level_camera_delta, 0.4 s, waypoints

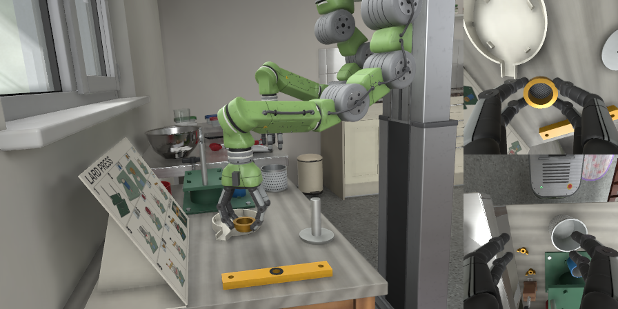R 132 246 1310, 0 100 0, 10 0 -100, 100, tips 18 -58 146, 18 58 147, -18 58 147, -18 -58 147. L 6 338 807, -1 100 -1, 94 0 -34, 37, tips 19 26 146, 18 -27 146, -18 -27 146, -18 27 146. Base. Camera 399, -2 21 98, 100 7 0

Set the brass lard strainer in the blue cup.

R500500500t500500500i500500500m500500500r500500500 L506460657501555499485t499484495i500523492m500524492r500477493 B500500500
